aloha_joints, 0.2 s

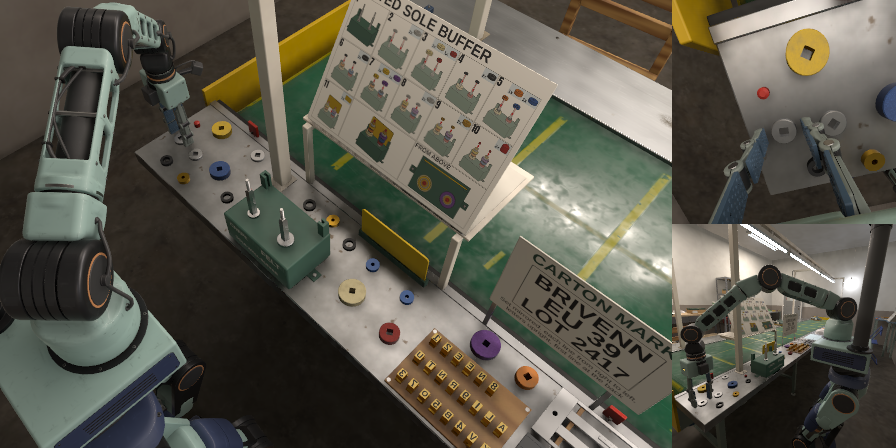R joints -45 68 7 65 -8 48 52, 449 469 30, 0 0 -100, 2 -100 0, 49. Torso joints 398. Base. Camera 36 -508 1060, 40 41 -82, 72 -70 0
[-0.777, 1.178, 0.118, 1.128, -0.141, 0.842, 0.901, 0.36, 0.398, 0.000, 0.000, 0.000]

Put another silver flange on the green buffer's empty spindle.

[-0.778, 1.187, 0.117, 1.126, -0.141, 0.834, 0.901, 0.36, 0.398, 0.000, 0.000, 0.000]
